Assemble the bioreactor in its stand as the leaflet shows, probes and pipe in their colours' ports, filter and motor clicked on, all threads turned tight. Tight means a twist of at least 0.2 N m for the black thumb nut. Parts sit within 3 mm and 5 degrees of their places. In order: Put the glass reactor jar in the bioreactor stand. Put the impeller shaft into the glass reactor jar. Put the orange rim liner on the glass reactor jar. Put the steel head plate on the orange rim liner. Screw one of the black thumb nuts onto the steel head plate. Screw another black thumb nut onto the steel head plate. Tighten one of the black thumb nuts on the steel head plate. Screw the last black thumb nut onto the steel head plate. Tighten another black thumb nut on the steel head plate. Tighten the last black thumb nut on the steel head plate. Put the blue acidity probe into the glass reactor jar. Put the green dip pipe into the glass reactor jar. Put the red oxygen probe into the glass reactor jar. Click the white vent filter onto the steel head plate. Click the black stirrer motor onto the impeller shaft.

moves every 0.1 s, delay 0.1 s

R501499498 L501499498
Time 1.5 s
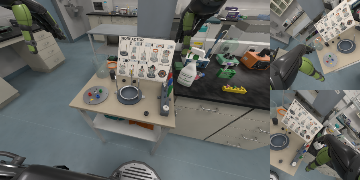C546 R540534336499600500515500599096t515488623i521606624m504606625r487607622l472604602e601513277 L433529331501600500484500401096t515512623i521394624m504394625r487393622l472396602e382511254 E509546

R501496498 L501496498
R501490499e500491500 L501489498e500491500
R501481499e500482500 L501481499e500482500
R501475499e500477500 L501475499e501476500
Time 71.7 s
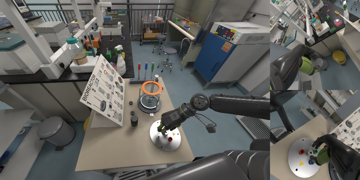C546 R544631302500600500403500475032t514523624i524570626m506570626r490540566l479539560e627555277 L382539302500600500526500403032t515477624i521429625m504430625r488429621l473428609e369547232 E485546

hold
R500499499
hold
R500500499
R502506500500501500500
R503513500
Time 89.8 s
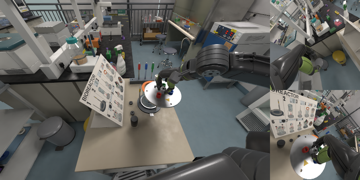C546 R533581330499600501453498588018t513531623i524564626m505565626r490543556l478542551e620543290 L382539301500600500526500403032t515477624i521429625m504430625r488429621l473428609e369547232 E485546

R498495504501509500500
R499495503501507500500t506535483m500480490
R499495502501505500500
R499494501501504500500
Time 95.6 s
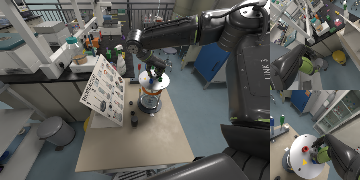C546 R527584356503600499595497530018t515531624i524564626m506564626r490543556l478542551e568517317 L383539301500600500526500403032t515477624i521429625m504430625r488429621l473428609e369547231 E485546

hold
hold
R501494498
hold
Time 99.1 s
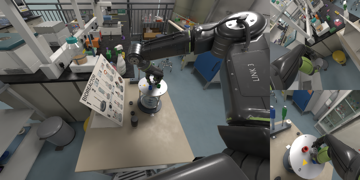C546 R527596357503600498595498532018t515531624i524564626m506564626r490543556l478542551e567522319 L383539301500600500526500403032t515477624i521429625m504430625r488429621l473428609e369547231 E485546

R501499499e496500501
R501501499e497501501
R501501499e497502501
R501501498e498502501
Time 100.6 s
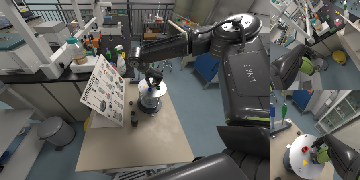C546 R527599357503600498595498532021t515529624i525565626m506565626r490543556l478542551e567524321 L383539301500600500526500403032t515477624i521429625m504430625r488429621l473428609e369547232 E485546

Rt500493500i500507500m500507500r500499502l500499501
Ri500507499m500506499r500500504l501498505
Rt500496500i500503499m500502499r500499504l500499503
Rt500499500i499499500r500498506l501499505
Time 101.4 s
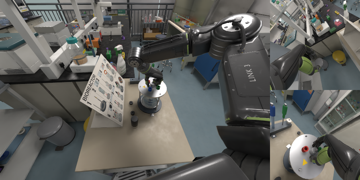C546 R527599357503600498595498533034t515522624i523571626m507571625r490540565l479539558e567524321 L383539301500600500526500403032t515477624i521429625m504430625r488429621l473428609e369547232 E485546

Rl500500501
hold
R501492499t500498500i500503500m500502500
R501480499
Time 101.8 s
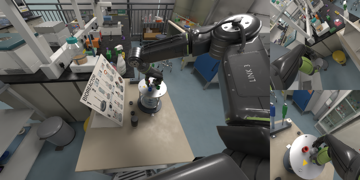C546 R527598357503600498595498532034t515522624i523571626m507572625r490540566l478539559e567523320 L383539301500600500526500403032t515477624i521429625m504430625r488429621l473428609e369547232 E485546

R500471498
R498469495
R489477489500499500500e492487495
R476492481500497500500e481492499
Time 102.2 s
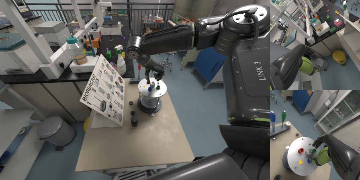C546 R524587355502600498594498533038t515520624i524574626m507573625r490540566l478539559e566518318 L383539301500600500526500403032t515477624i521429625m504430625r488429621l473428609e369547232 E485546

R467504476500497500500e474498502
R465508474501497500500e468495500
R465509474501497501500e465491497
R467510474500497501500e466495498
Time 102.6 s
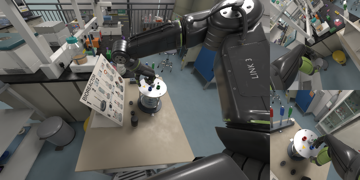C546 R509589344502600499593498537038t515520624i524574626m507573625r490540566l478539559e554515318 L383539301500600500526500403032t515477624i521429625m504430625r488429621l473428609e370547232 E485546

R471517476500497501500
R475526480500496501500
R483535486500496501500
R491540493500497501500e486528510
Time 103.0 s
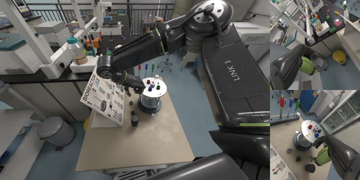C546 R498601336502600499591499542038t515520624i524574626m507573625r490540566l478539559e542520319 L383539301500600500526500403032t515477624i521429625m504430625r488429621l473428609e370547232 E485546

R498543497500497501500e491529510
R501544499501497501500
R501543499501497501500e494532509
R501543499500497501500e500542511
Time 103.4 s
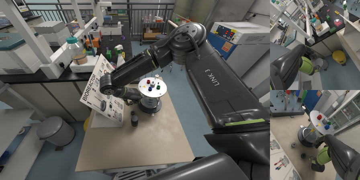C546 R497620335501600500589499546038t515520624i524574626m507573625r490540566l478539559e538533323 L383539301500600500526500403032t515477624i521429625m504430625r488429621l473428609e370547232 E485546

R501538499500497501500e503541509
R502529500501498501500e504535506
R501517500501499501500e503523503
R501507499
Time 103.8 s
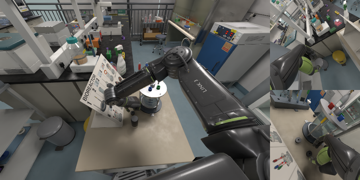C546 R497633335500600500587500549038t515520624i524574626m507573625r490540566l478539559e540547326 L383539301500600500526500403032t515477624i521429625m504430625r488429621l473428609e370547232 E485546

hold
hold
hold
hold
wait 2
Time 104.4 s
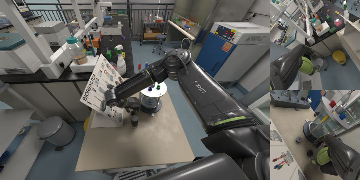C546 R497634335500600500587500549038t515520624i524574626m507573625r490540566l478539559e540548326 L383539301500600500526500403032t515477624i521429625m504430625r488429621l473428609e370547232 E485546

R501498500
hold
hold
hold
R501510499500499500500
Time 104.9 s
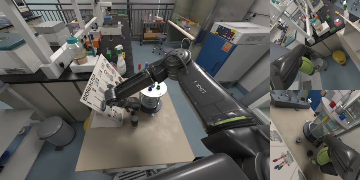C546 R497633335500600500587500549038t515520624i524574626m507573625r490540566l478539559e540548326 L383539301500600500526500403032t515477624i521429625m504430625r488429621l473428609e370547232 E485546

R501520498e498520501
R501521498e498522500
R501514499e501518500
R501507499
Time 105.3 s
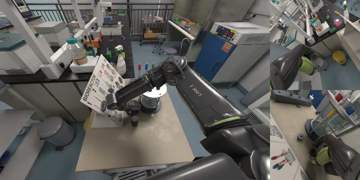C546 R497642335500600500587500550038t515520624i524574626m507573625r490540566l478539559e540556326 L383540301500600500526500403032t515477624i521429625m504430625r488429621l473428609e370547232 E485546

hold
hold
R501499499
Rt500505500i500495500m500495500
hold
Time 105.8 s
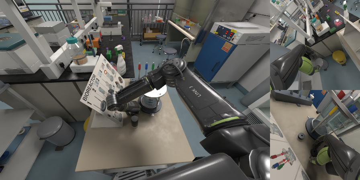C546 R497642335500600500587500550038t515520624i524573626m507573625r490540566l478539559e540556326 L383539301500600500526500403032t515477624i521429625m504430625r488429621l473428609e370547232 E485546

Rt500505500i500494500m500495500
Rt500504500i500494500m500495500
Rt500503500i500494500m500495500
Rt500503500i500494500m500495500
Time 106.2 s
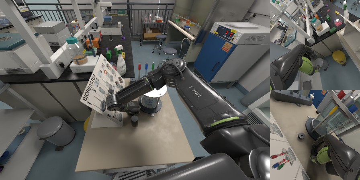C546 R497642335500600500587500550024t515527624i524565626m507566625r490540566l478539559e540556326 L383539301500600500526500403032t515477624i521429625m504430625r488429621l473428609e370547232 E485546

Rt500499500i500494500m499500500
Rt500501500i500499500m500499500
Rt501510497i499496498m500496498r500500499l501500499
Rt501518495i499494497m500492497r500500497l501500497
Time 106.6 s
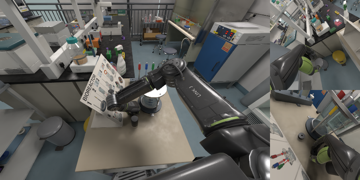C546 R497642335500600500587500550022t515526624i524561626m506565625r490540566l478539559e540556326 L383539301500600500526500403032t515477624i521429625m504430625r488429621l473428609e370547232 E485546

Rt501514496i499495498m499493497
Rt501514496i499494498m499492497r500500497l501500497
Rt501514496r500500497l501501498
Rt501515496i499493498m500491497l501501498
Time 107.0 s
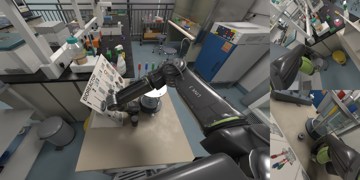C546 R497642335500600500587500550018t516529624i523561625m506564625r490540563l479539556e540556326 L383539301500600500526500403032t515477624i521429625m504430625r488429621l473428609e370547232 E485546

Rr500500497l500500498
R501497500t501516496l500500498
R501489500t501517495r500501497l500500498
R501479499i499493498m500490496r500501497l500501498
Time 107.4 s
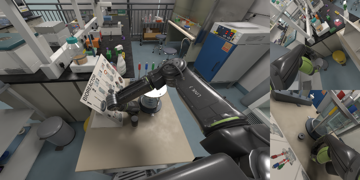C546 R497641335500600500587500550018t516529624i524560625m506564625r490540559l479540553e540555326 L383539301500600500526500403032t515477624i521429625m504430625r488429621l473428609e370547232 E485546

R502467499t501517495
R502458499500501500500t501518495r500501498l500501499
R501452499t501519494i498492497m499489495l500501499e507471499
R501448499500501500500t501521493i498491497m499488495r500501499e505468497
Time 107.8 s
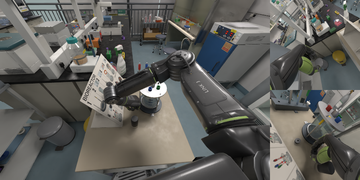C546 R497624335500600500587500549018t516530624i524560625m506564625r490542557l478541551e544545327 L383539301500600500526500403032t515477624i521429625m504430625r488429621l473428609e370547232 E485546

R501446499500501500500r499501499e505465495
R503447499500502500500e503457491
R507448500500502500500t501520493e504450486
R513451501499502500500e509451483
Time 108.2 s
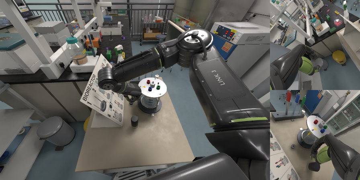C546 R498601335500600501588500547017t516530624i523560625m505564625r490542556l478541551e546527323 L383539301500600500526500403032t515477624i521429625m504430625r488429621l473428609e370547232 E485546

R528466503499502500500e520457482
R544482506500502499500e532468485
R552495508e541486491
R553502508500501500500e545498494
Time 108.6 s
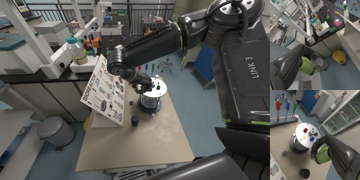C546 R514592338500600500589500545017t516530624i523560625m505564625r489542556l478541551e560513317 L383539301500600500526500403032t515477624i521429625m504430625r488429621l473428609e370547232 E485546

R551505507500502500500e544503494
R546505506e542509495
R536504505500501500500e534511496
R526503503
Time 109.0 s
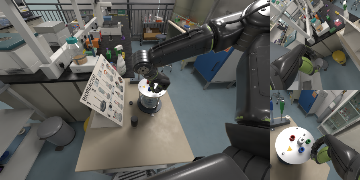C546 R532594341499600500590500543017t516530624i523560625m505564625r489542556l478542551e578516314 L382539301500600500526500403032t515477624i521429625m504430625r488429621l473428609e369547232 E485546

R514501501
hold
R501499499500501499500
Rt500520493r500501500
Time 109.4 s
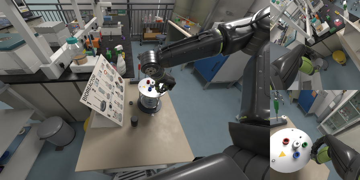C546 R536595342500600500591500542017t516530624i523560625m505564625r489542556l478541551e581517313 L382539301500600500526500403032t515477624i521429625m504430625r488429621l473428609e369547232 E485546

hold
hold
R500502500
R498505501
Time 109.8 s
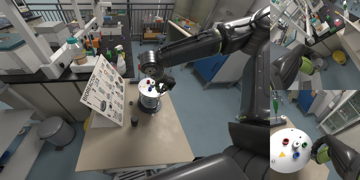C546 R536595342500600500591500542017t515530624i523560625m505564625r490543556l478542551e581517314 L382539301500600500526500403032t515477624i521429625m504430625r488429621l473428609e369547232 E485546

R498505501
R500504500
R503503499
R505503498
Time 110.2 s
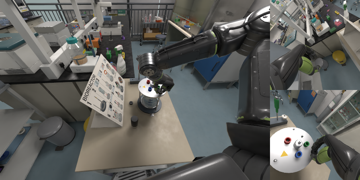C546 R535597342501600500591499542017t515530624i523560625m505564625r490543556l478542551e580518314 L383539301500600500526500403032t515477624i521429625m504430625r488429621l473428609e369547232 E485546

R504504498
R501504499
R500503500
R500502500
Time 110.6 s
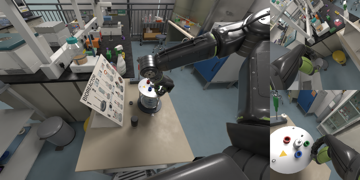C546 R536599342501600500591499542017t515530624i523559625m505564625r490543556l478542551e580519315 L383539301500600500526500403032t515477624i521429625m504430625r488429621l473428609e369547232 E485546

R501502499
hold
hold
Rt500510498i499496499m500494498
R503501500t501500500i500500501m500499500
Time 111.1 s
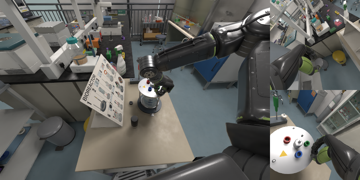C546 R536599342501600500591499542017t515529624i523560625m505564625r490543556l478542551e580519315 L382539301500600500526500403032t515477624i521429625m504430625r488429621l473428609e369547232 E485546

R506501501500500501500t500498500i500502500m500502500
R508500501t500497500i500504500m500504500
R511498502t500492500i500514500m500511500r500499502l500499501
R512498503t500493499m500509500r500500504l501497503
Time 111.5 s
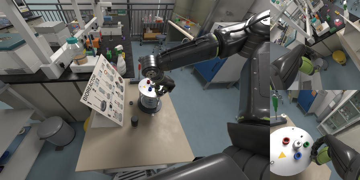C546 R538599343500600500591500542032t515520625i523565625m505569625r490543556l478541551e583520314 L383539301500600500526500403032t515477624i521429625m504430625r488429621l473428609e370547232 E485546

R509498508t500496499m501505500r500498506l501498505
R506499512m501501500r500499503
R508499513t500505500r500497504l500500502
R512499511t500507500r500498503l500500502
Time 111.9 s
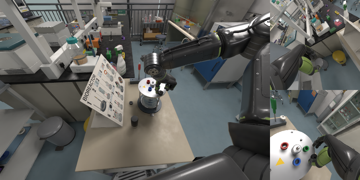C546 R540598347500600500591500542047t516511624i523574626m506574625r490541562l479539556e584521314 L383539301500600500526500403032t515477624i521429625m504430625r488429621l473428609e369547232 E485546

R516500504t499508500r500499503
R518500497t498508500l501500502
R514499490r500501502e512497492
R509499485l500500502
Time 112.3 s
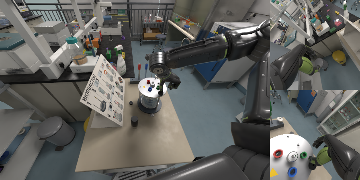C546 R546599347500600500591500542037t517522624i523574626m506574625r490540565l479539558e589521311 L383539301500600500526500403032t515477624i521429625m504430625r488429621l473428609e369547231 E485546

R502499484t497500500
R495499485t497497500l500500501
R489499489t498495500
R485500495t499493501
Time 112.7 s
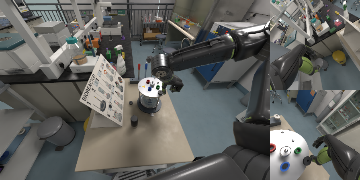C546 R545598342500600500591500542032t512527623i523574626m506574625r490540566l478539559e589520311 L382539301500600500526500403032t515477624i521429625m504430625r488429621l473428609e369547232 E485546

R484500502t501490501
R485500508t504488502
R489499514t509489502
R495499518t514494502
